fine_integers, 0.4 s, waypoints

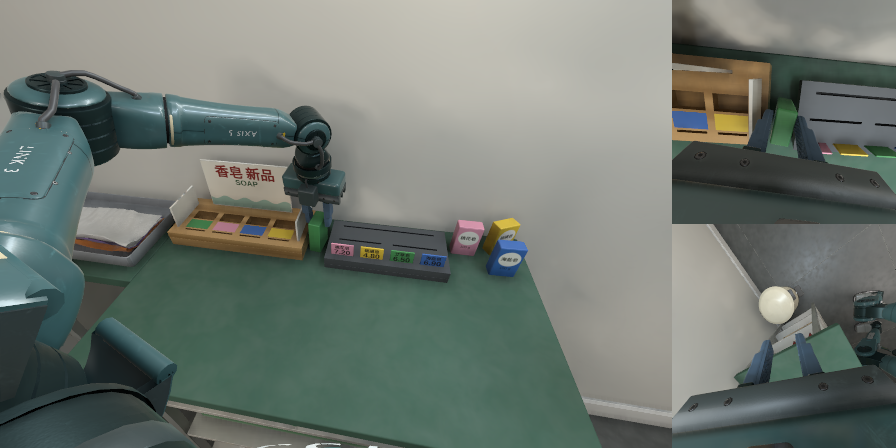R 445 -263 184, 20 -8 -98, -98 3 -20, 32. L 525 328 73, 13 3 -99, 21 -98 0, 32. Base. Head 30 40. Camera 103 43 484, 66 38 -64, 50 -87 0
44539,-26298,18414,-21134,21882,-3010,3240,52478,32810,7323,-30979,-3337,-2139,3151,0,0,0,5227,6996

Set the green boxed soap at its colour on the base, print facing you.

44608,-26283,18444,-21134,21880,-3008,3240,52496,32769,7399,-30986,-3330,-2155,2751,-3,-5,-2,5212,6997
